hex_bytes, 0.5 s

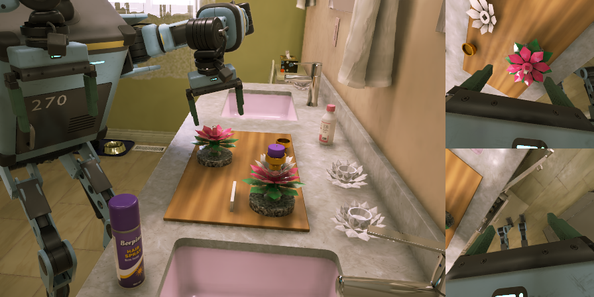R -282 205 588, 0 100 0, -68 0 -73, 110. L -5 289 864, 16 98 14, -96 19 -20, 108. Base. Camera 426, 1 41 91, 100 -2 0

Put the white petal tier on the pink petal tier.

800800800800800800000A3543C9376E086C5D233A800800800
